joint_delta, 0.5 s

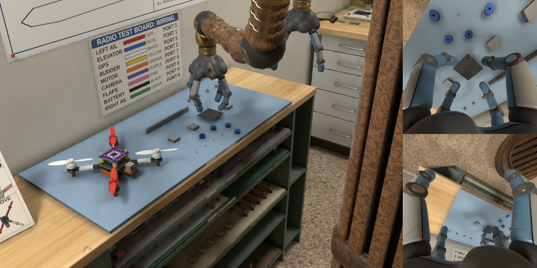R joints 71 46 -89 105 47 -101 -60, 602 -354 1061, 0 0 -100, 0 100 0, 195, tips 0 -110 179, 109 0 179, 0 109 179, -109 0 179. L joints -42 36 34 58 -19 -89 -59, 714 -44 937, -1 0 -100, -31 95 0, 82, tips 0 50 179, 51 0 179, 0 -51 179, -50 0 179. Torso joints 631. Base. Camera -449 736 1598, 73 -47 -49, -55 -83 -3

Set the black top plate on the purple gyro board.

L499505498491501507505499t500500500i500500500m500500500r500500500 B500500500
